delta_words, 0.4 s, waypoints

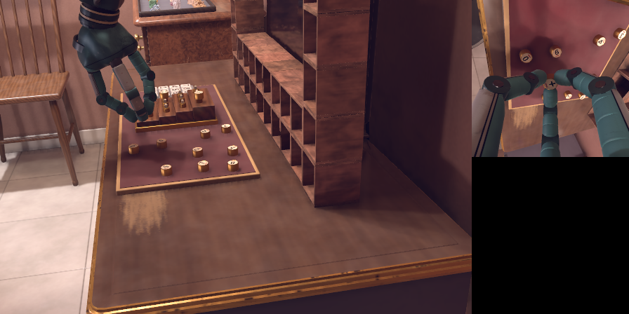R -175 300 876, 35 94 -2, 92 -35 -17, 12, tips 0 -14 152, 12 7 152, -13 8 152. Base. Camera 1143, -2 41 91, 100 5 0

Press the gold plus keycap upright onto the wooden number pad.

R left 8 up 2 away 105 tipaway 9 cw 14 tipleft 8 close 12t500511495i485491491m515491491 B500500500
